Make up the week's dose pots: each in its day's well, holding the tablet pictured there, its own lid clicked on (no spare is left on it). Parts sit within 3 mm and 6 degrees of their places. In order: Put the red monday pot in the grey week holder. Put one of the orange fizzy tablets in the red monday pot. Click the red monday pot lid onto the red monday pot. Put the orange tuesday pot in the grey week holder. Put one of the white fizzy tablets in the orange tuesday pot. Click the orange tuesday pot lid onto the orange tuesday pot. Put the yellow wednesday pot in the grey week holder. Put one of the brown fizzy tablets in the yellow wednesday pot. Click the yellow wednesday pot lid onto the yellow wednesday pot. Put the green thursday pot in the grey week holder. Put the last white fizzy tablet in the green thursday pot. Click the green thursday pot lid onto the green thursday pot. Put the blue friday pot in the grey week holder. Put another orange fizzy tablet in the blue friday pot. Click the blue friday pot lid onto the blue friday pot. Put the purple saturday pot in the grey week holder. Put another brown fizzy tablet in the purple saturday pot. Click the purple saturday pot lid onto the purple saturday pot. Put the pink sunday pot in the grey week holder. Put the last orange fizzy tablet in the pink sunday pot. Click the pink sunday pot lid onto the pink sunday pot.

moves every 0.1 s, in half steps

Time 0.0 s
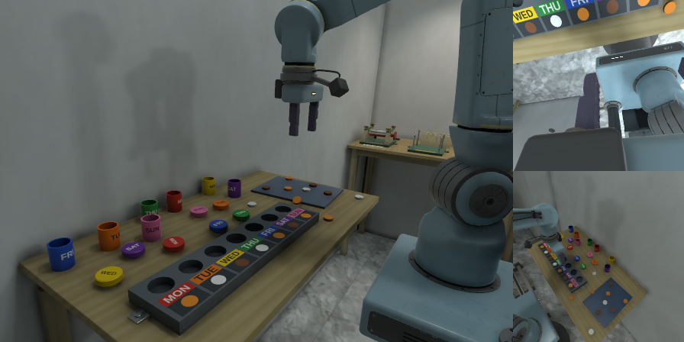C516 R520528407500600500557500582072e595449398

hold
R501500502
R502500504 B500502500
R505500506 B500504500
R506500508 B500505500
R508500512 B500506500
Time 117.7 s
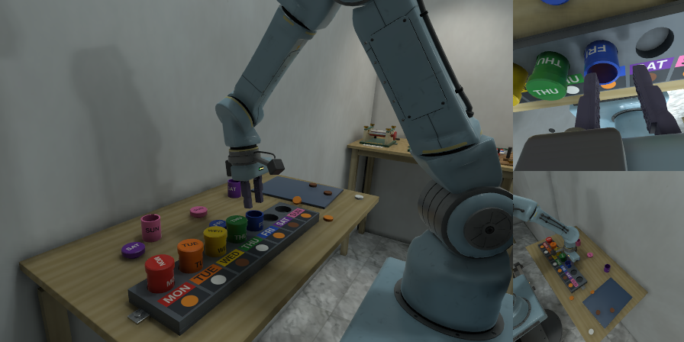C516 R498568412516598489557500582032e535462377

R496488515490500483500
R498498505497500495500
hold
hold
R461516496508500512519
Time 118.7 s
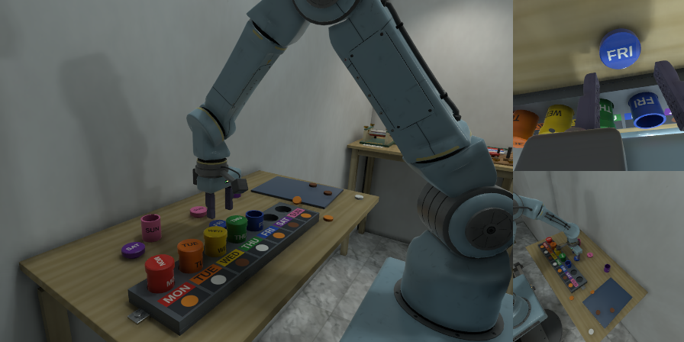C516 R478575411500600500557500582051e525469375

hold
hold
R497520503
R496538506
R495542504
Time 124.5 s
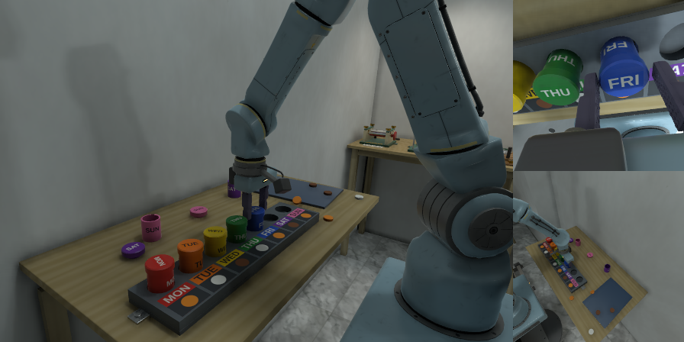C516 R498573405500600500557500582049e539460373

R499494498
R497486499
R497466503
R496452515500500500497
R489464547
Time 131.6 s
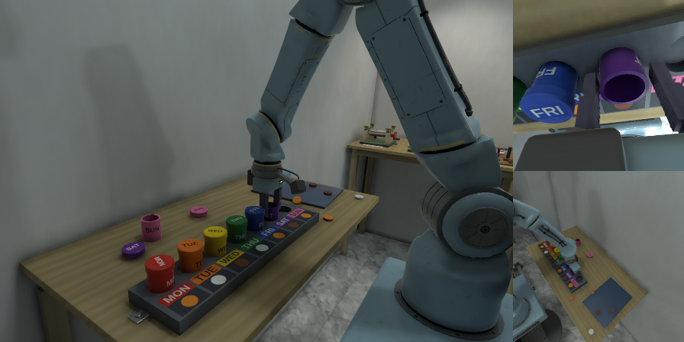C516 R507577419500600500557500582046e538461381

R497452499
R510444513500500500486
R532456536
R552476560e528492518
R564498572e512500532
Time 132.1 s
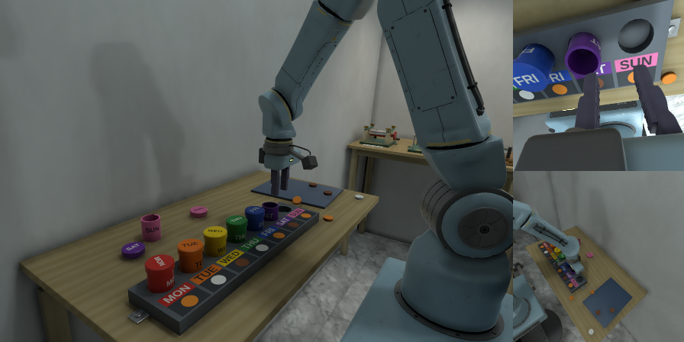C516 R515567428500600500557500582032e547457381

R568512576e504506542
R569516578
R568516576
R569516578
R569516578
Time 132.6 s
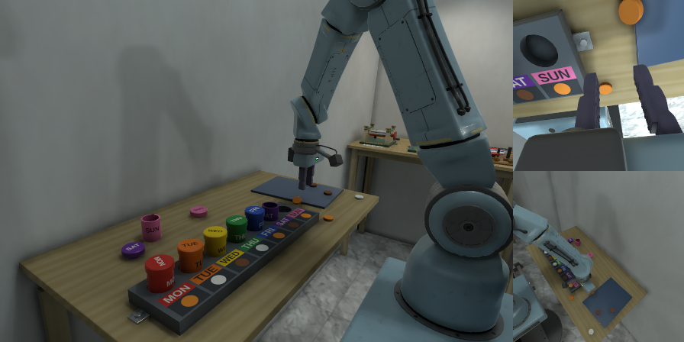C516 R534571449500600500557500582032e549459395

R568516576
R571516577
R569514578
R561514571
R553512557e507520548
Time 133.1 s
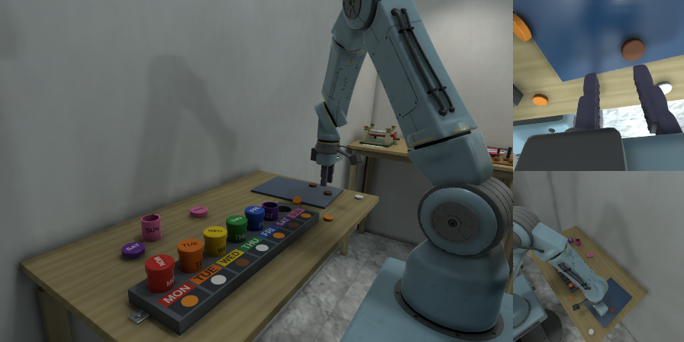C516 R552575469500600500557500582032e552465412

R535508537
R514502516
hold
hold
hold
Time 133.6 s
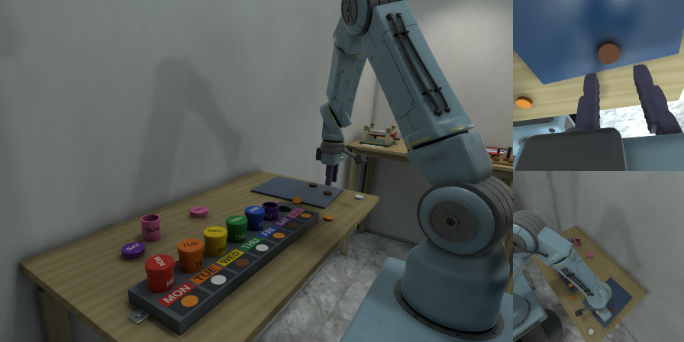C516 R555576473500600500557500582032e553466416

R495520503
R488540503
R490540502
R498528501
R503518501500500500500
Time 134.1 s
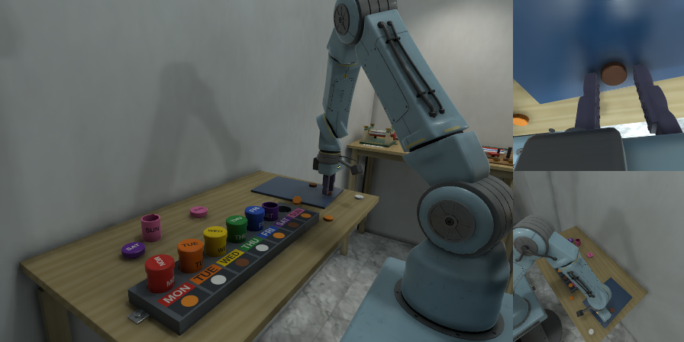C516 R554584473500600500557500582032e550470420

R502512504
hold
R501502502
R500502500500500500490
hold
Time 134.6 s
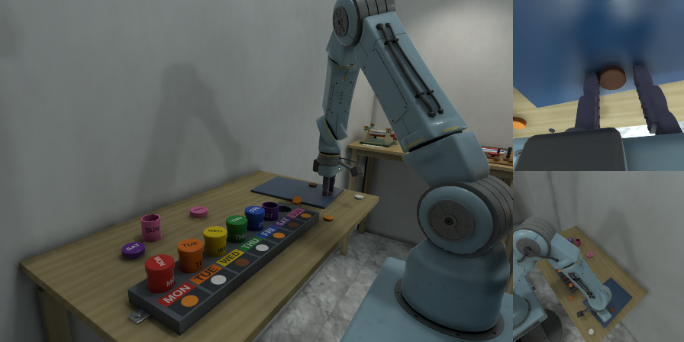C516 R554584473500600500557500582030e550471422

hold
hold
hold
hold
R487484486
R471466467
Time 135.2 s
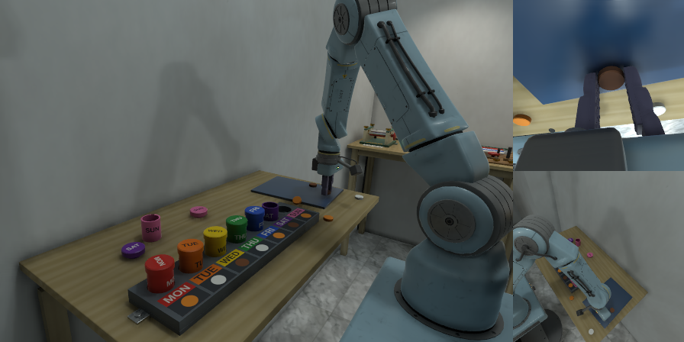C516 R552582471500600500557500582024e550470420

R452464445
R439470429
R431474422
R430474420
R433474421
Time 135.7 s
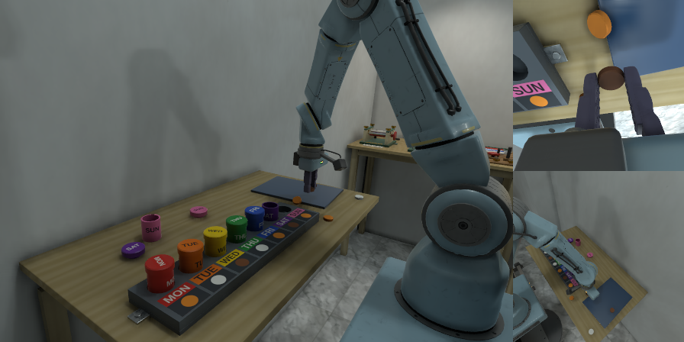C516 R535574451500600500557500582024e547462401

R431472417
R432474419
R430474420e497486437
R430474420e501490440
R433474421e504490447
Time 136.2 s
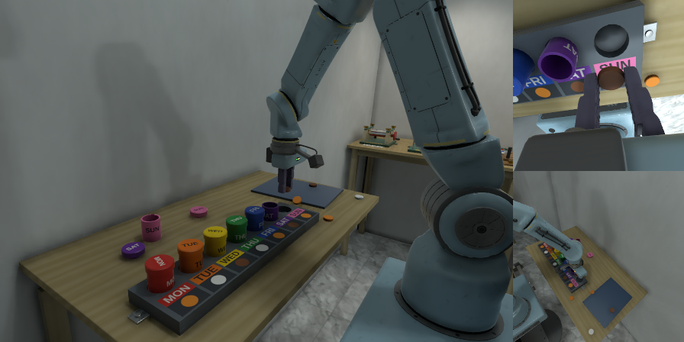C516 R516567429501600500557500582024e547458383

R443478434e503492459
R455484450
R474492472
R493498490
hold
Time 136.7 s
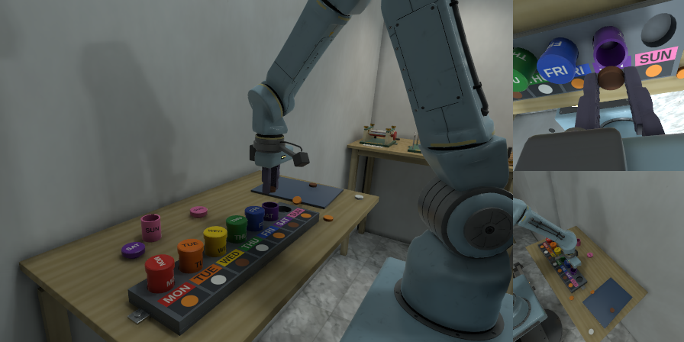C516 R508564420501600500557500582024e547456377

hold
R501524502
R503546501
R501544502
R501526502501500502508
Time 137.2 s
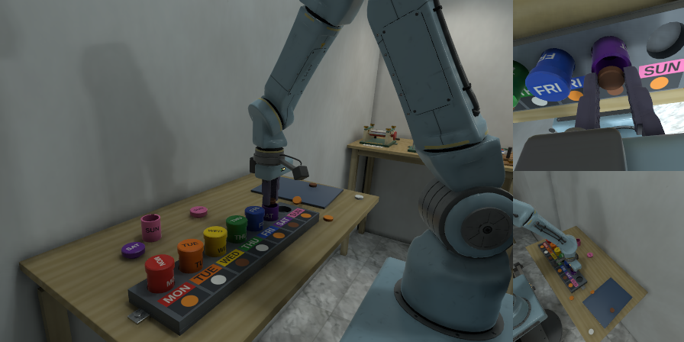C516 R508571420500600500557500582024e542459379

R502512499
R500504500
hold
R499498503499500498500
R498490510492500488500
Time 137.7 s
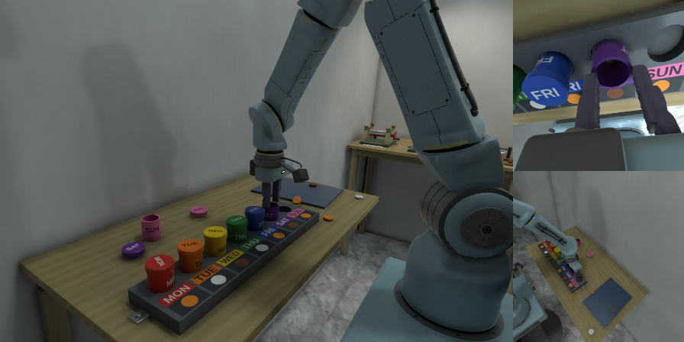C516 R508572421502600499557500582032e541459380

R494484520485500478500
R493480528481500473500
R497480526482500475500
R499488516489500485500
hold
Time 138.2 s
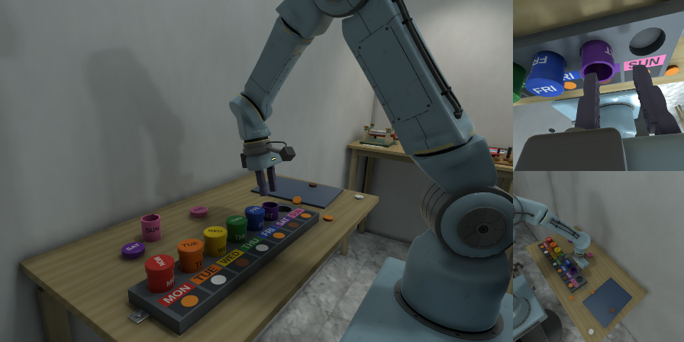C516 R507568426520597486557500582032e533464384

R500500500499500498500
hold
hold
R509504496508500512521
R517508494517500523500
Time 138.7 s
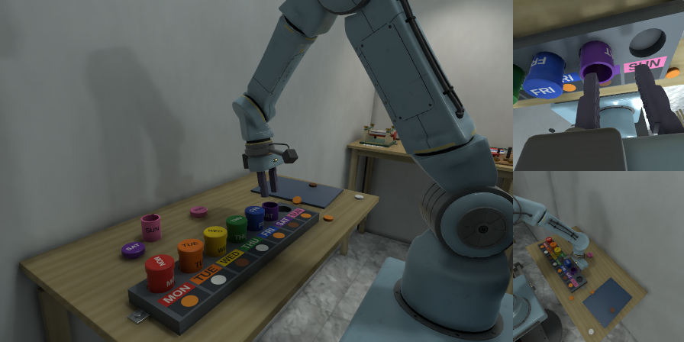C516 R508569426515598490557500582038e535464384

R521508493519500527500
R517514494516500526500
R510538498512500516500
R504560498
R498558501500500500500
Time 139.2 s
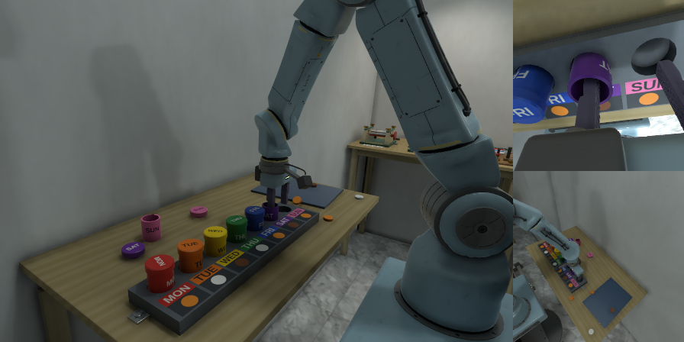C516 R511579425500600500557500582053e539461384

R500536500
R498516496
R496504495
R497496497
R497484499
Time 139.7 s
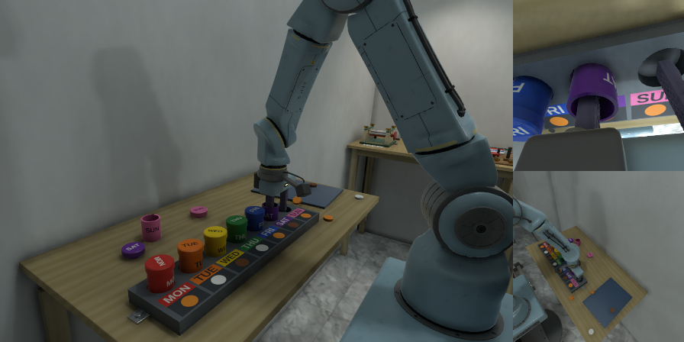C516 R511581424500600500557500582053e536463386

R500456500
R501434502499500498500e536476468
R495446504492500488500
R485474507485500478500
R482488508481500473500
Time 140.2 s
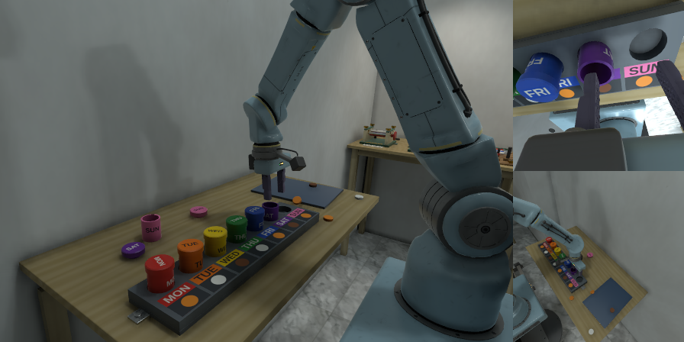C516 R509569425511599493557500582053e538461382

R484488508482500475500
R491492504489500485500
R496498502
R502500499499500498500
hold
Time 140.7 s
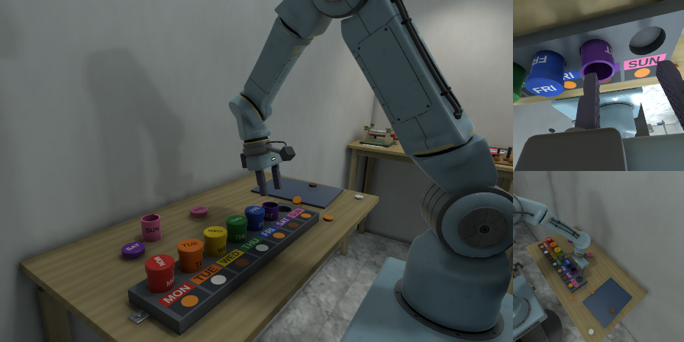C516 R507568426520597486557500582053e533465384

hold
R477498484501500502497
R450498468502500504500
R431500455504500505500
R421500448505500506500
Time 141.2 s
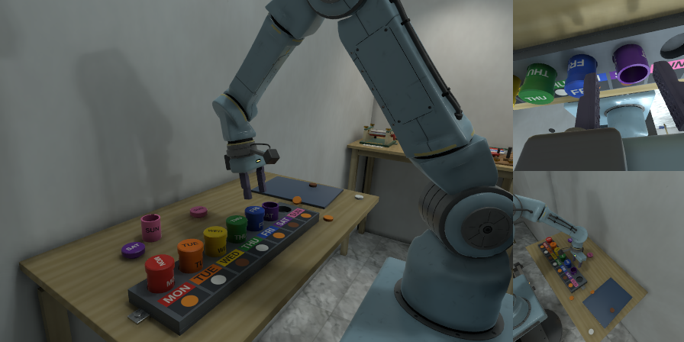C516 R495568419518598488557500582050e530466380

R415502445504500509500
R415506445504500509500
R413508445506500508500e467522462
R412508444506500508500e466524460
R415508445507500510500e468524464
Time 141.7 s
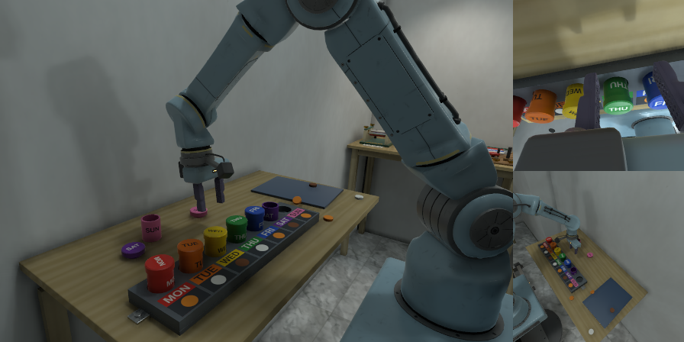C516 R472569404510599493557500582050e522471371

R416506446505500511500e469524466
R414506443505500511500
R412508444506500508500
R413508445506500508500
R418510447503500507500
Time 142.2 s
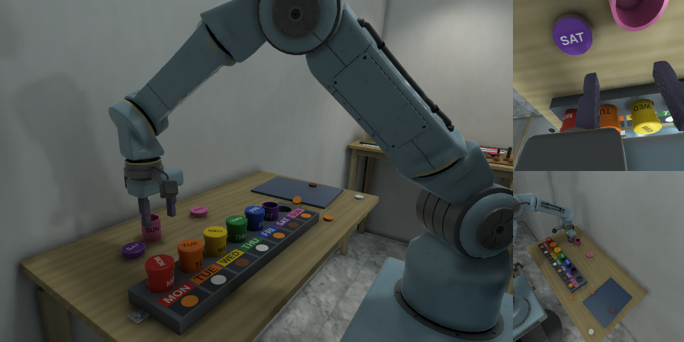C516 R448571389502600499557500582050e512479362

R433520456503500505500
R453530469502500504500
R475520485
R494506496
hold
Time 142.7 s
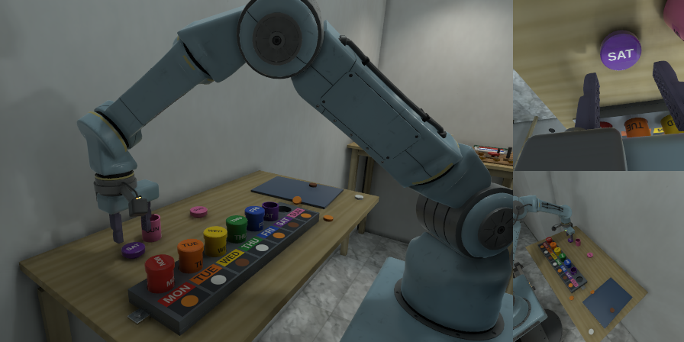C516 R439575383500600500557500582050e506487358

hold
R497518503
R494536507
R496540506
R501530502
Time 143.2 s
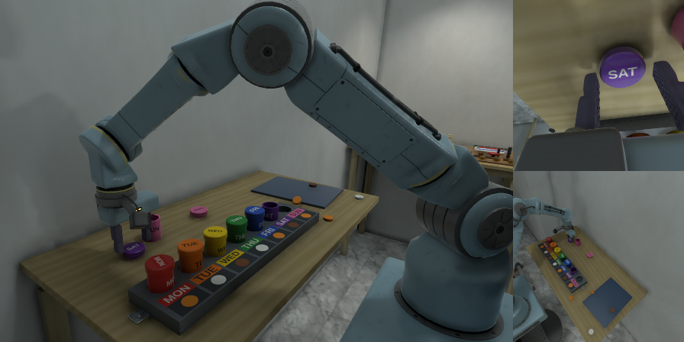C516 R438582384500600500557500582050e504490359

R503520501
R502512504
R502506504
hold
hold
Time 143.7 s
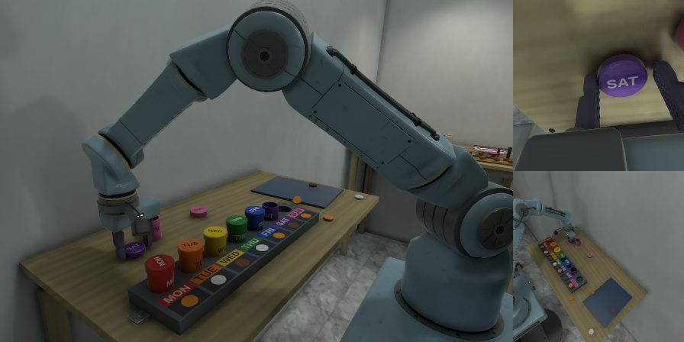C516 R439585384500600500557500582050e503491359

R500500500500500500487
hold
hold
hold
hold
hold
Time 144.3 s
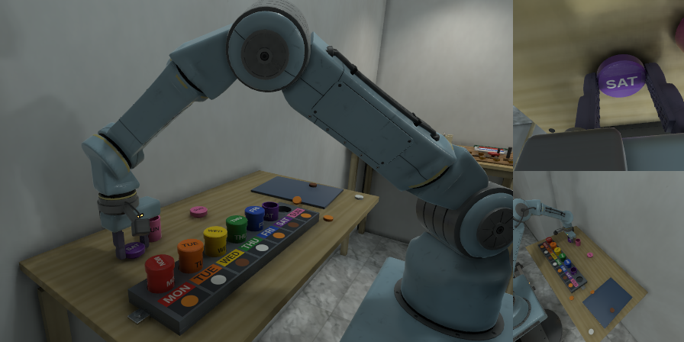C516 R439585384500600500557500582042e503491359

R500500500500500500490
hold
hold
hold
hold
hold
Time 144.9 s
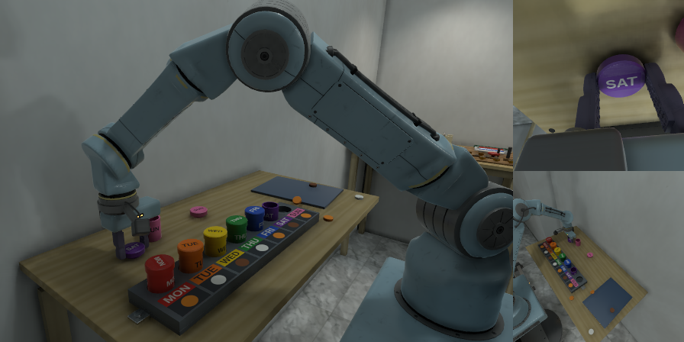C516 R439585384500600500557500582041e503491359

R511476506
R526456512
R552456527
R576466540e549446510
R587470546
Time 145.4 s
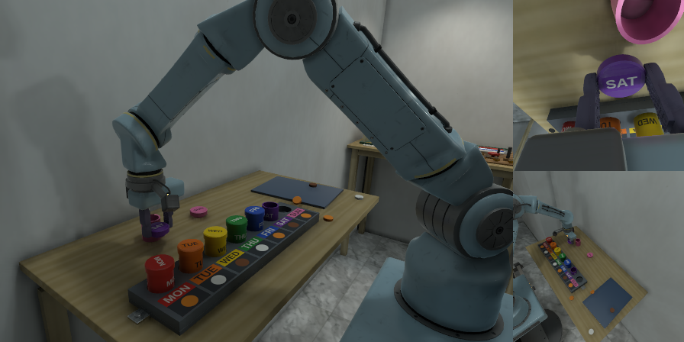C516 R452575391500600500557501582041e511481361

R586470544
R587472546
R590470547
R587472546
R587472546
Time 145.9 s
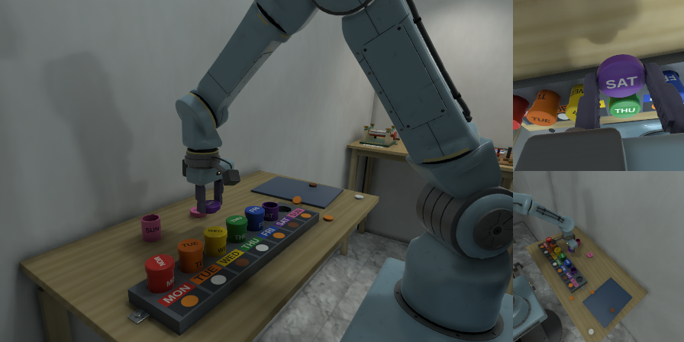C516 R476568404500600499557501582041e527467368

R587476546502500499500
R590480547
R588486547
R587490546
R575492538
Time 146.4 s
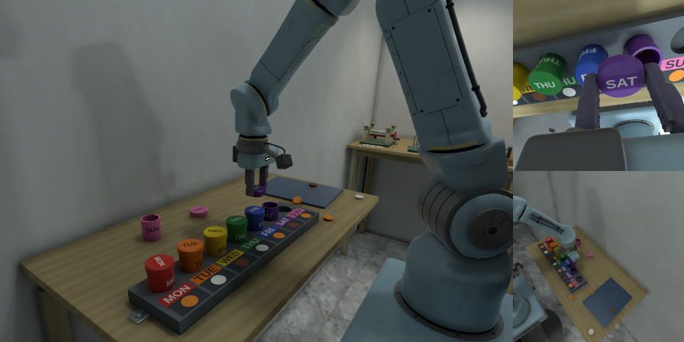C516 R501563416500600500557500582041e543458374

R560496530
R533506518
R510512507
R500510500
hold
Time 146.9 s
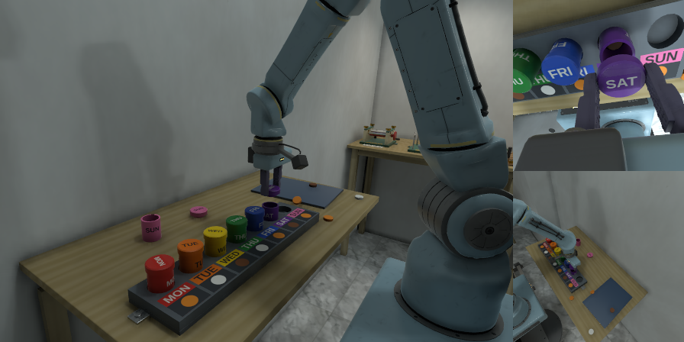C516 R507565419500600500557500582041e547457376

hold
hold
R500520500e479506498
R500536500
R500536500
R502528499
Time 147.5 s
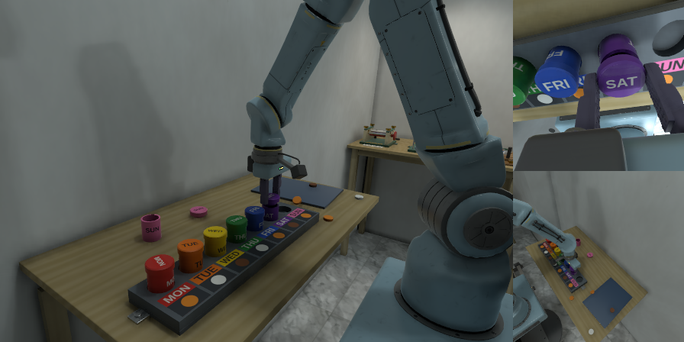C516 R507570419500600500557500582041e542459377

R502528499
R500528500
R500524500
R498520501
R500504500
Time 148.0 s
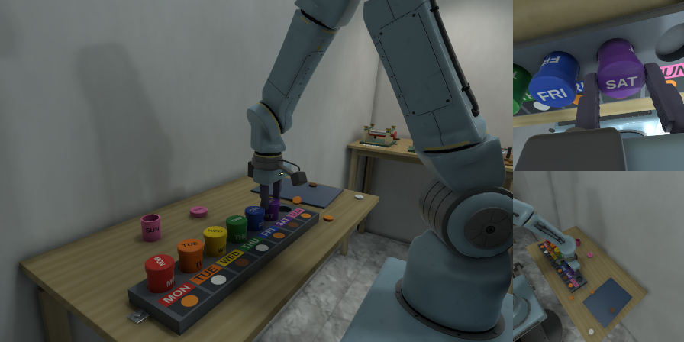C516 R507573419500600501557499582041e540460378

R500486500
R500482500
hold
hold
hold
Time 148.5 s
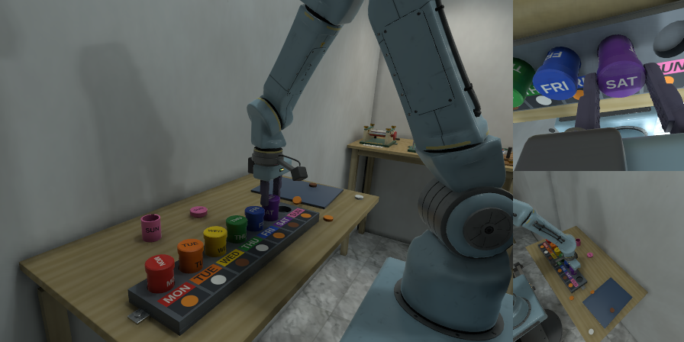C516 R507571419500600500557500582041e542459377

R500506500
R499512498
R499510498
R499506498500500500510
R500504500500500500508
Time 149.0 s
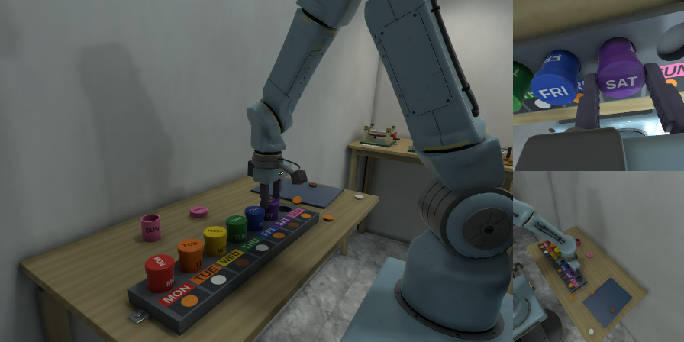C516 R507573419500600500557500582043e540460378

hold
hold
hold
R497494499
R497484497
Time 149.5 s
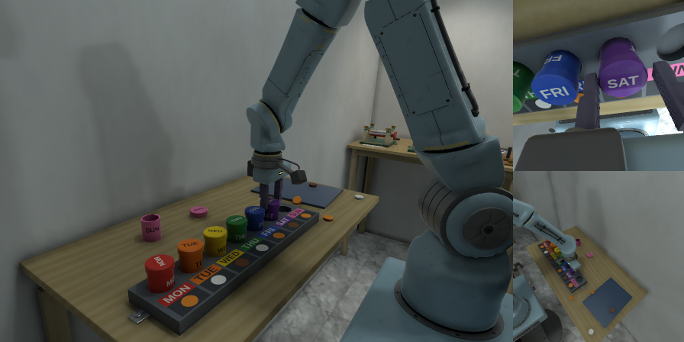C516 R507572418500600500557500582049e540459378

R491468495
R479456492500500500497
R447468485
R414488476
R401502471
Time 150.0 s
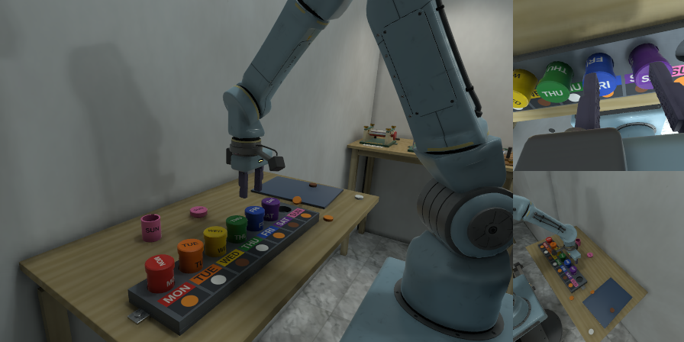C516 R492565414500600500557500582046e540460374

R402506470
R401506471
R401506471e440540479
R401506471
R403508472
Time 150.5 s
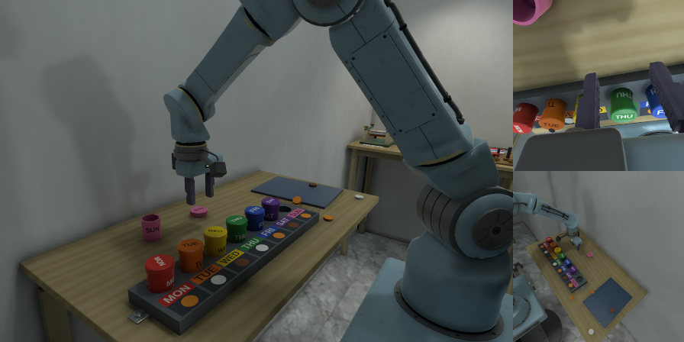C516 R465566407500600500557499582046e523470369

R402508473
R403506472
R418506476
R439504482
R465502490
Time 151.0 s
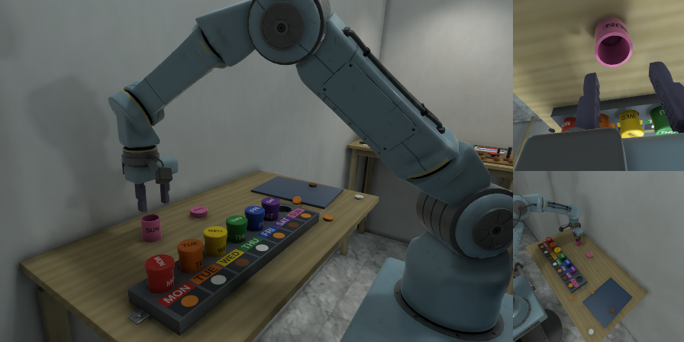C516 R443568401500600500557499582046e510482367

hold
hold
hold
R497518503
R494538507
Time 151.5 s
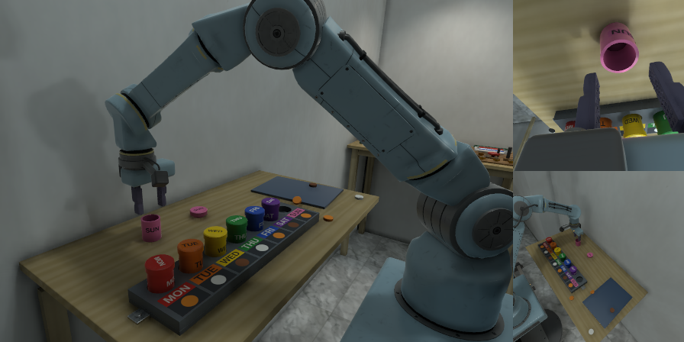C516 R442570401500600500557500582046e508484367

R496552506
R501552502
R503536503
R502518504
hold
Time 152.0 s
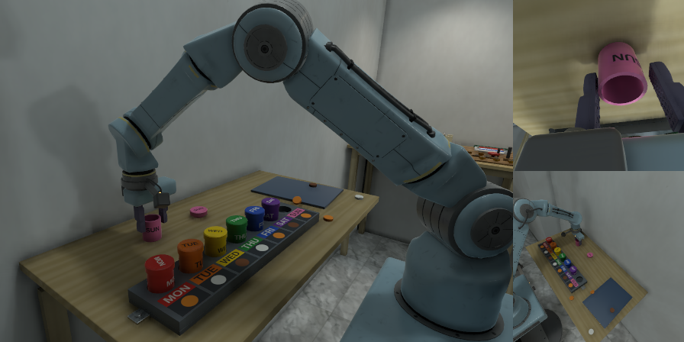C516 R443580402500600500557500582046e505488369

hold
R500500500500500500490
hold
hold
R500500500500500500493
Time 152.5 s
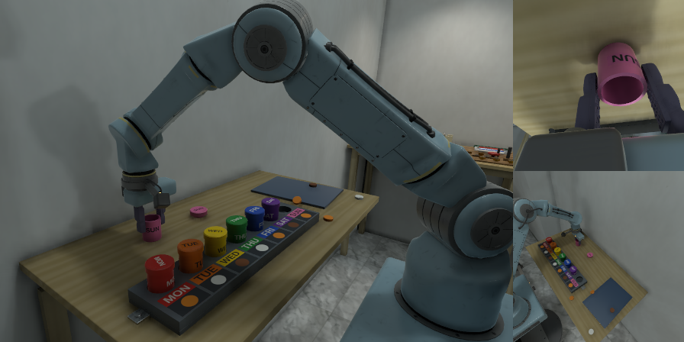C516 R443580402500600500557500582039e504488369

hold
hold
hold
hold
R513478505
R532456512
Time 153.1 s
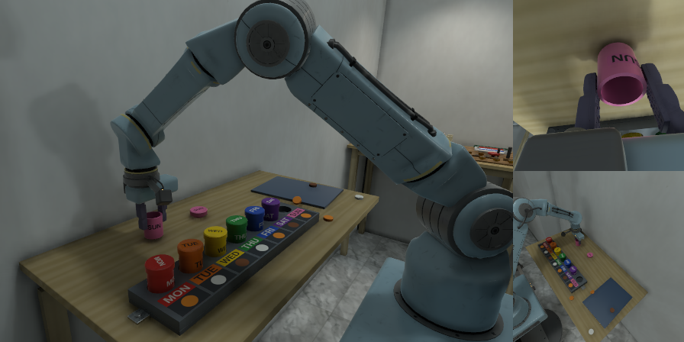C516 R445577403500600500557500582039e506487369

R561454527e543450502
R586466538
R598472541
R599472542
R597472543
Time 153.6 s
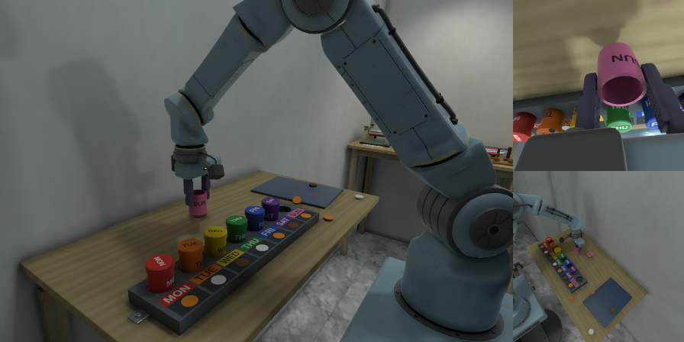C516 R469568413500600500557500582039e521472372

R599470542
R598470541
R598474541
R601480542
R602486543
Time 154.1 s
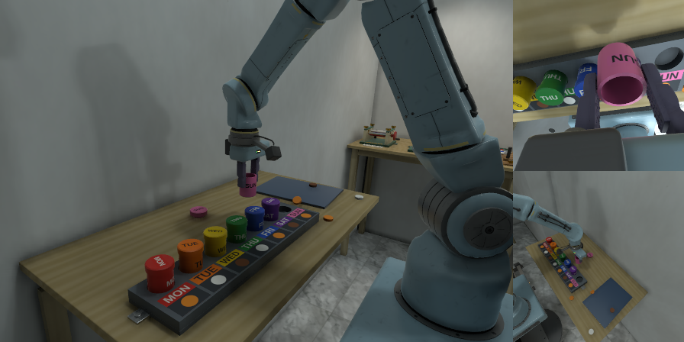C516 R497561424499600500557500582039e539460377

R600494544
R595506540e538486515
R573526530
R544544519
R518542509
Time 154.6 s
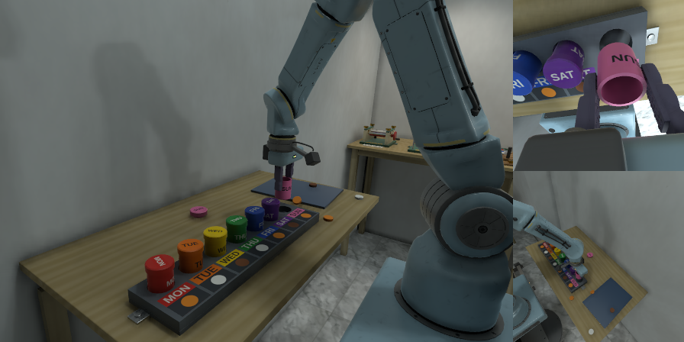C516 R516567432500600500557500582039e546458383

R505528502
R500512500
hold
hold
hold
R500512500
